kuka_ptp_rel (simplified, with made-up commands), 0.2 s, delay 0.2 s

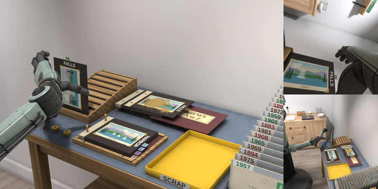R joints -42 -10 119 72 -46 -131, 352 456 172, 62 75 -23, -68 66 32, 115, tips 20 -37 132, 27 149 132, 5 149 133, -16 150 128. Torso joints 625. Base. Camera 394 -822 666, 14 90 -41, 99 -17 -2

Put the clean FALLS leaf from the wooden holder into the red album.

PTP_REL {A1 -2.76, A2 0.49, A3 -4.16, A4 1.25, A5 4.17, A6 -10.93}
